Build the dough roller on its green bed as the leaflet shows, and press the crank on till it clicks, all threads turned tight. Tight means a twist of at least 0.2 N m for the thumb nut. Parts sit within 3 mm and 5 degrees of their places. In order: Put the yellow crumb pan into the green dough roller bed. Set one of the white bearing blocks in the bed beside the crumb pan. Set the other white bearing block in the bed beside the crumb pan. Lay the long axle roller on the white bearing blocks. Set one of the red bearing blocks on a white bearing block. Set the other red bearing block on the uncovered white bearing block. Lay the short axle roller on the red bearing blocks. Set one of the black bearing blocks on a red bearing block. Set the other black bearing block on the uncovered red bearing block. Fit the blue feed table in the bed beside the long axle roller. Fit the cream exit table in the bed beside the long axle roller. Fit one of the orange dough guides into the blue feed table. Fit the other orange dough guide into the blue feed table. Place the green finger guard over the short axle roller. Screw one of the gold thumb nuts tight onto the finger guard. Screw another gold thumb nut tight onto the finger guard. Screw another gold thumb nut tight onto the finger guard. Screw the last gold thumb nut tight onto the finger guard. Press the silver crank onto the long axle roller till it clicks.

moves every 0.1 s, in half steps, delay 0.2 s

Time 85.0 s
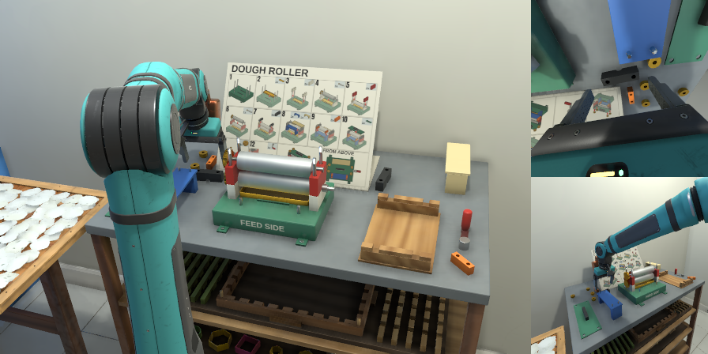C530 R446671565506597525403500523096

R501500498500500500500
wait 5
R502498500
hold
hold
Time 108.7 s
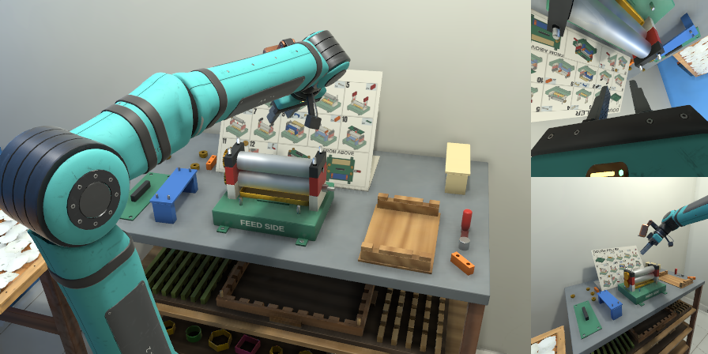C530 R491624530472574562409500458035

R434510533498560499500
R439510527500556498500
R441508525500552498500
R443508524498552500500
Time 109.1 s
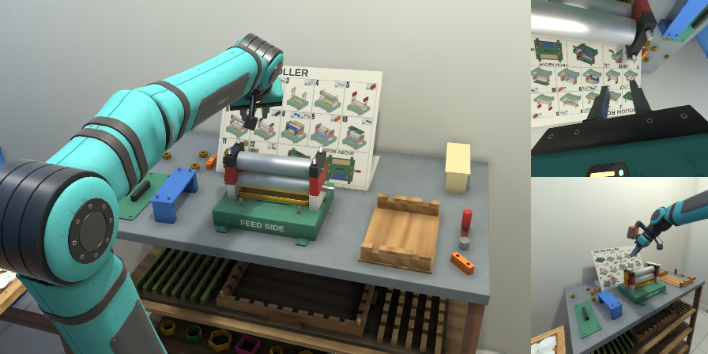C530 R479626537498575566400500497035

R443510523498552502500
R445512524498552502500
R441512521498554500500
R440514523496558501500
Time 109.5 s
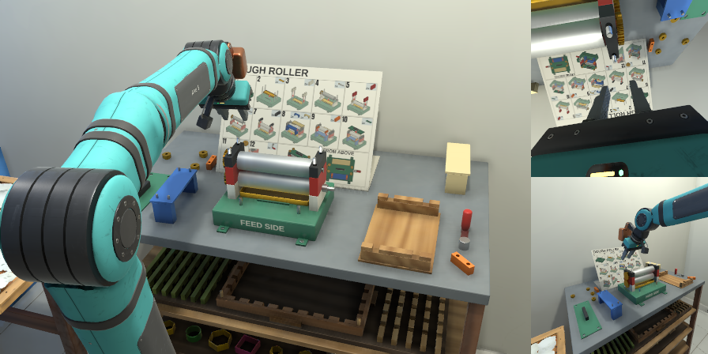C530 R468628542520577561405501530035

R435516525497562503500
R428518527499566503500
R421520526498570504500
R415524526498574504500
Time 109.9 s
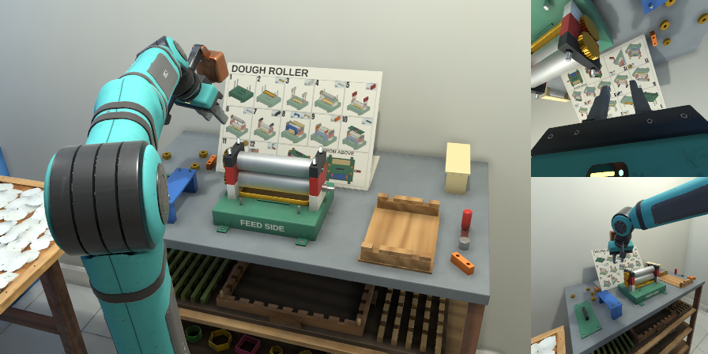C530 R456632546540578548423500564035

R413528528497574503500
R410532527498572503500
R406536527497570505500
R406540527498568506500
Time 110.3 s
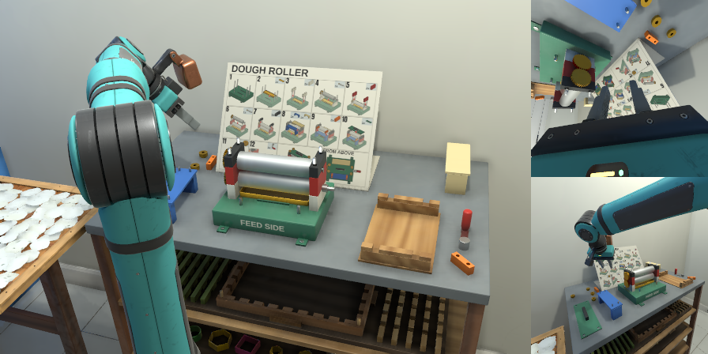C530 R437637553557579521466500594035

R406548528498566506500
R409560528499562506500
R422570524500556506500
R452576513500544504500
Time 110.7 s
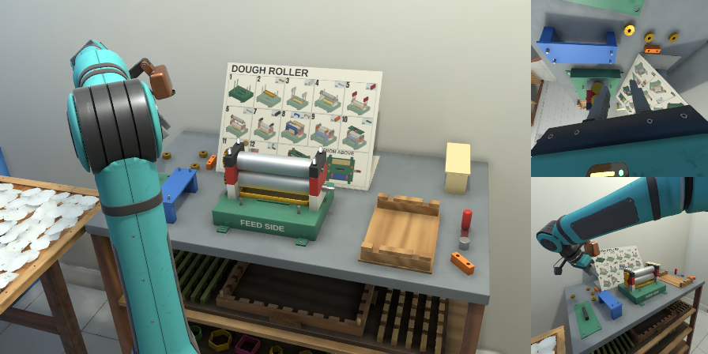C530 R422646557559581499502499600035

R484572504498532504500
R508554497499520504500
R513532495
R509514496
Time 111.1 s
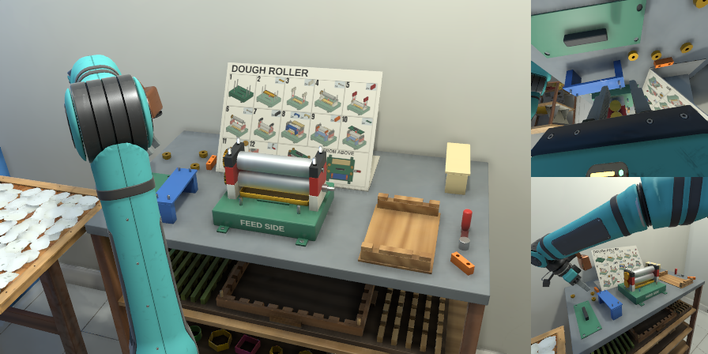C530 R416659559556582486525500597035

hold
R502500499500500500500
hold
hold
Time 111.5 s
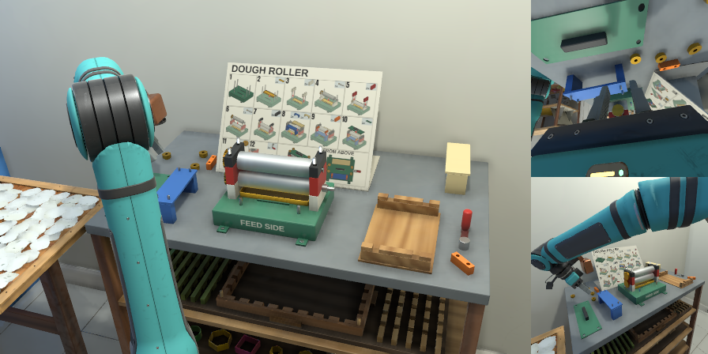C530 R417661559555582485526500597035

hold
hold
R505498497
hold
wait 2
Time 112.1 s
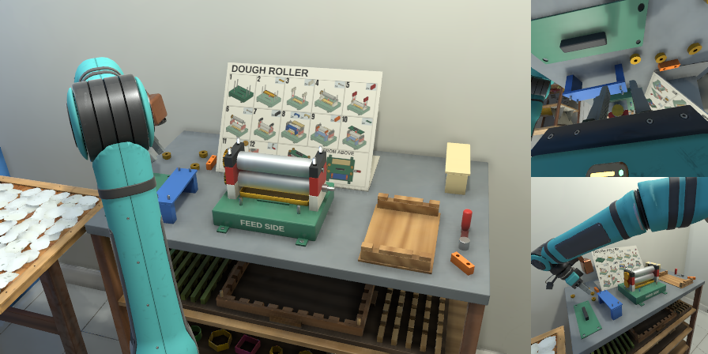C530 R417661559555582485526500597035

R512510497
R521526494
R537548490500502500500
R546562486
R550568484
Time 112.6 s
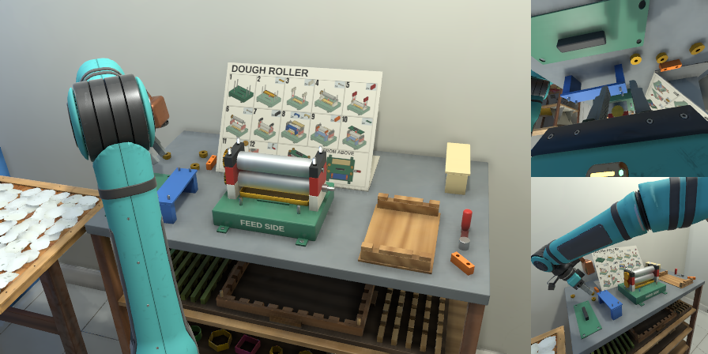C530 R420666558555582485526500597035

R546562485
R535544490
R523528494
hold
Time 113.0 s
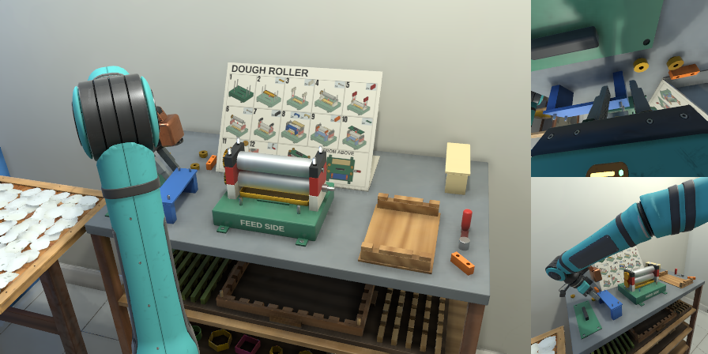C530 R428677556555582484527500596035

hold
R501498498
R501498498502500499474
hold
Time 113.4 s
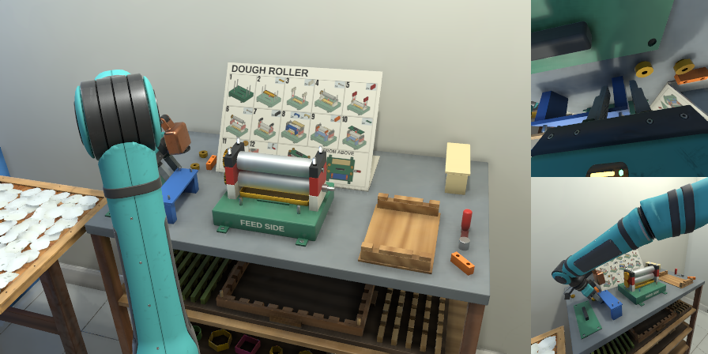C530 R430679556555582484527500596035

hold
R501498498500500500500
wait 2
R502482499
R502462499500498500500
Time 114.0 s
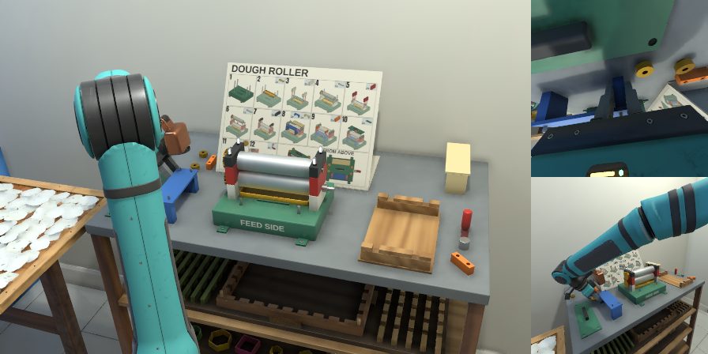C530 R430679555555582485527500596019

R508428492500486500500
R517404485500474500500
R528392472500460500500
R539394462500452500500
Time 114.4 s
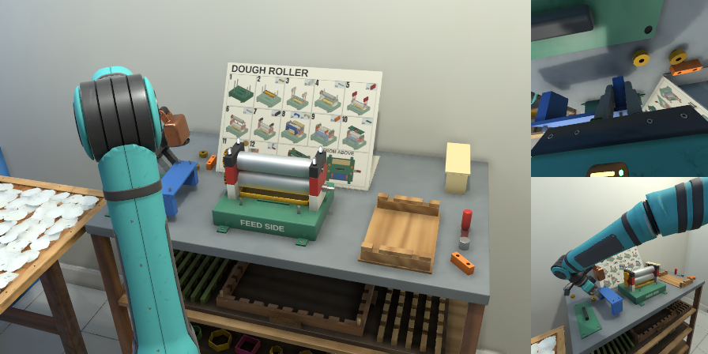C530 R431669555556582489519500598019

R547404454500444498500
R550410450500442498500
R551418449500440498500
R553422448500438500500
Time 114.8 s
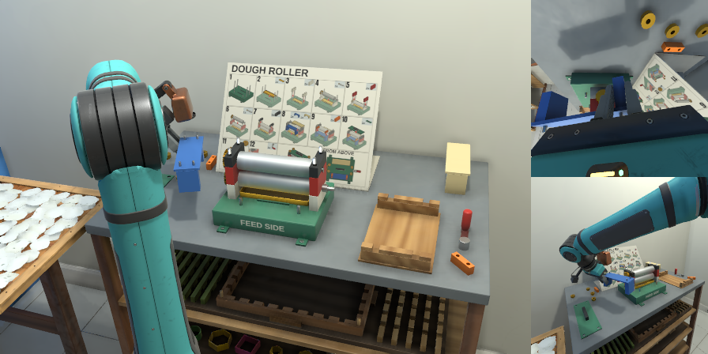C530 R439651547557582509485500599019

R551426445500436500500
R551428444500436500500
R552430441501438498500
R553432439501438498500
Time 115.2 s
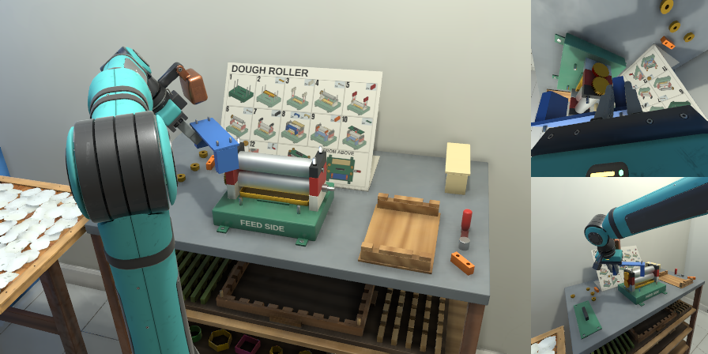C530 R449637537548582531446500584019

R556436432501440498500
R560440430500442500500
R564460423499446498500
R564488420499452498500
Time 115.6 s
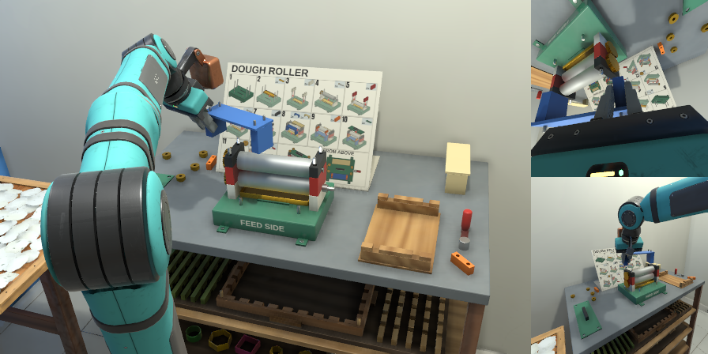C530 R459626526532582547418499557019

R551540432501464497500
R533588453501478497500
R515624479
R505634492499496498500
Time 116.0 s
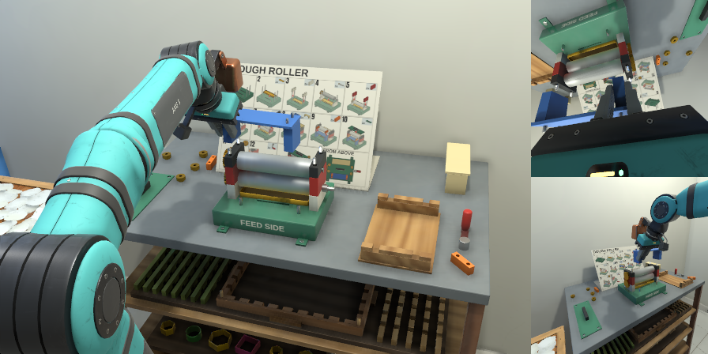C530 R469631513519582554406499534019

R501622497
R501602497
R499572498
R499546496
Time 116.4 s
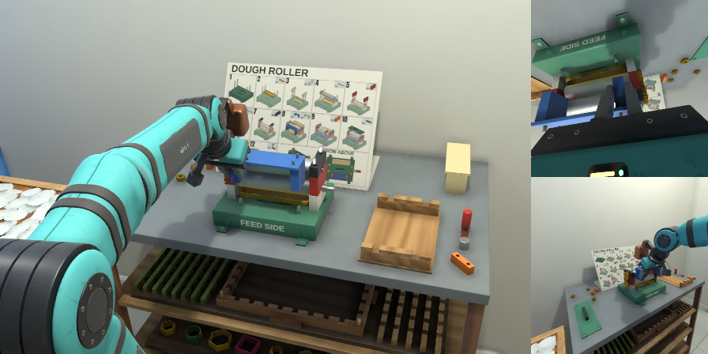C530 R470655513519582554405500533019

R499522498
hold
R501498497
hold
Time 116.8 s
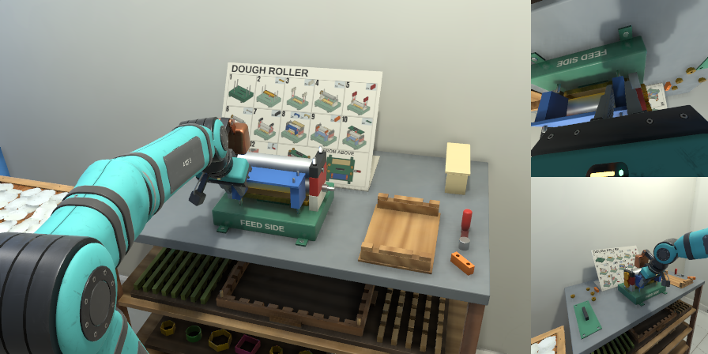C530 R469661513519582554406500533019

hold
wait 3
R498498501
hold
hold
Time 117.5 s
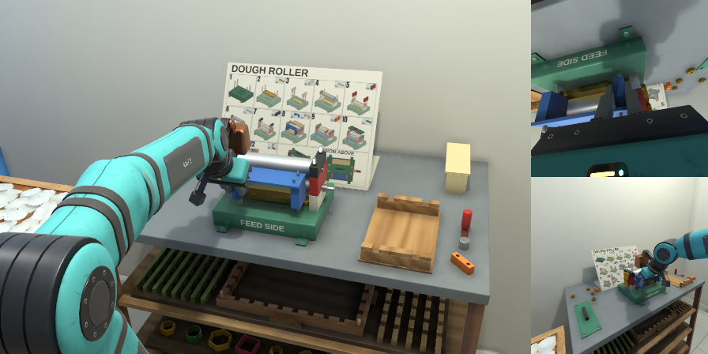C530 R469661513519582554406500533019

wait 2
R500500494
R499504492499498498500
R499508492497496499500
R501510496
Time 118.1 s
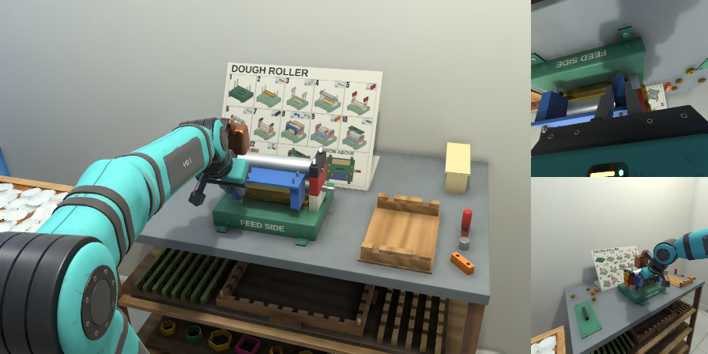C530 R469662512518582554405500532019

R501510497
R501510497
R499512498
R499514496
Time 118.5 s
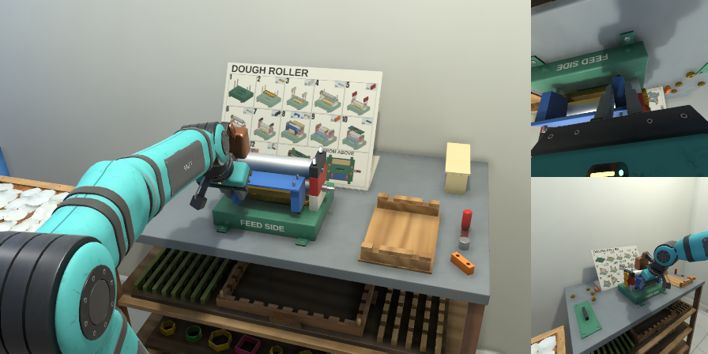C530 R469664512518582554405500531019

R499512496
R501510496
R501510496
R501510496
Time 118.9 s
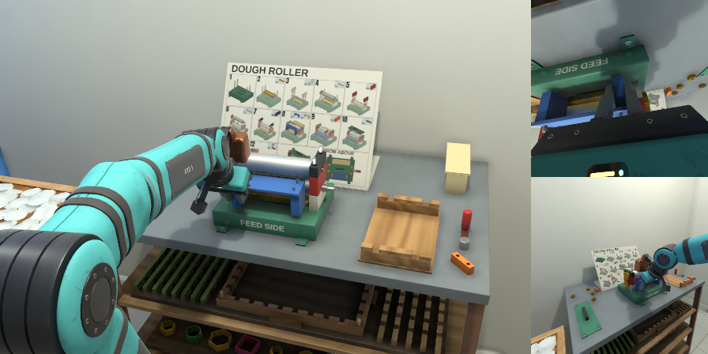C530 R469667512518582554405500531019

R501508496
hold
R499496498500500500500
hold
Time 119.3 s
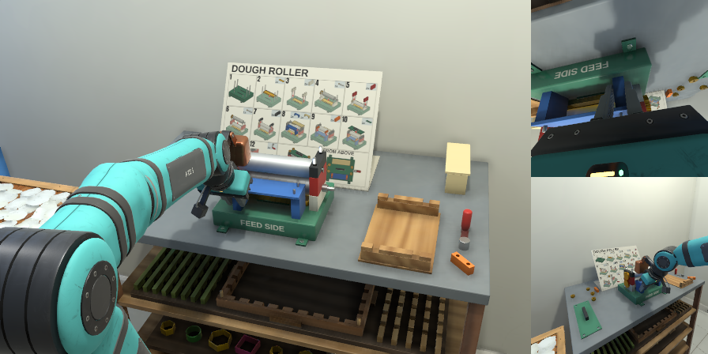C530 R469668512518582554405500531019

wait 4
R501498496499500498510
R501498496500500500508
hold
R498490492
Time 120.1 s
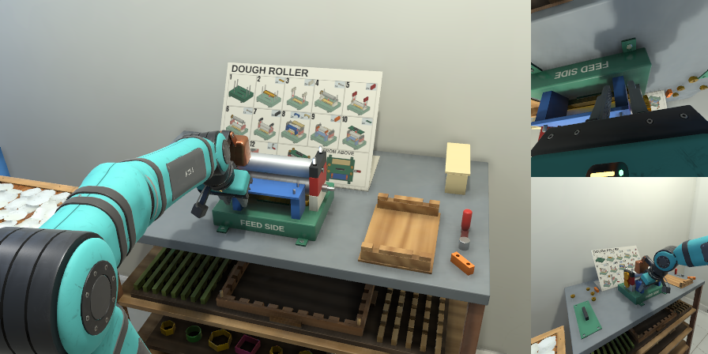C530 R469668512518582554405500531029

R494478483
R488452464
R484428444
R504406440498500501500
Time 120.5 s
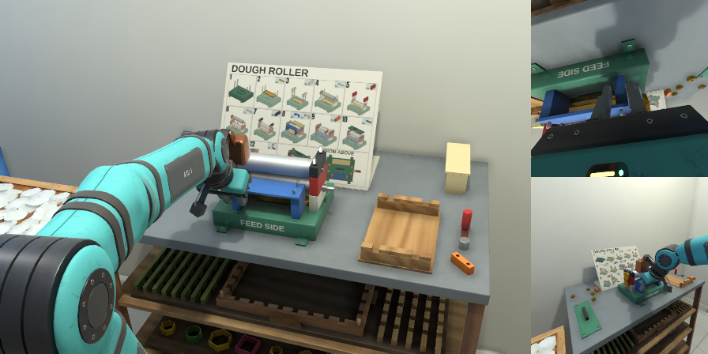C530 R468665509518582554405500531027

R539394452494500502500
R579400479490500503500
R603414500489500504500
R619432518487502504540
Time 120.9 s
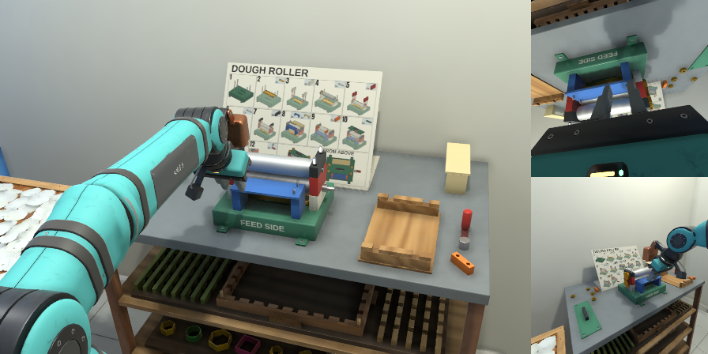C530 R476644500516584551405500531027

R631440527484502503540
R639450533484500503540
R645458537482500504524
R645470539483500506500
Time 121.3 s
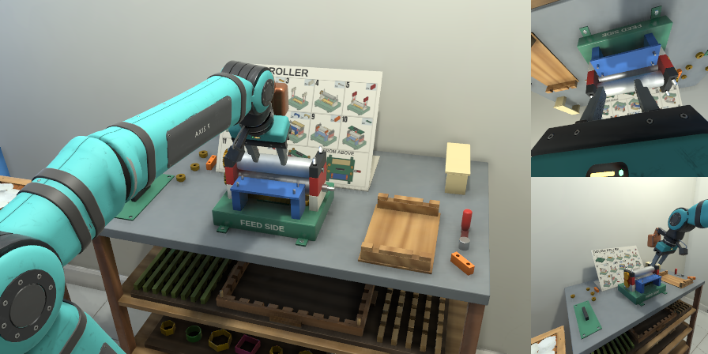C530 R499633505514589543405500531074

R646484543483500506500
R647498545482500504500
R645510546480502504500
R643518547480502504500
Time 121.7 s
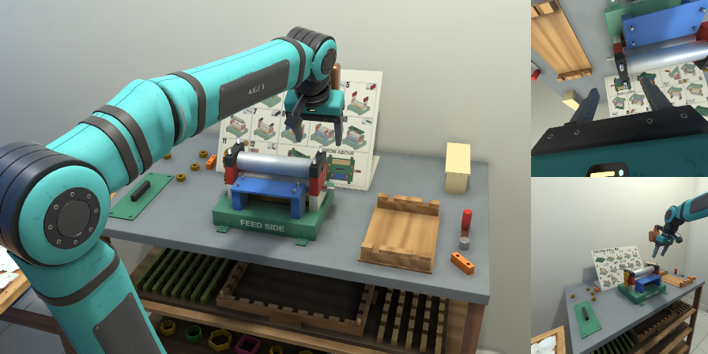C530 R523631512510593534405500530074

R639524548480500504500
R636528550482500504500
R636530551483500506500
R634530551483500506500
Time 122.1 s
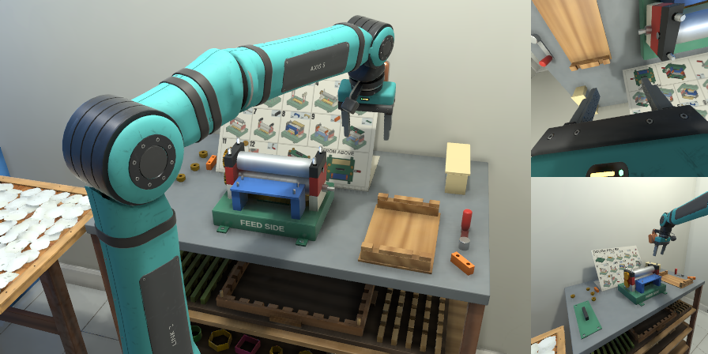C530 R549635522507597522405500531074

R632532552483500506500
R630536553484500503500
R630542551484500503500
R628548551486500502500
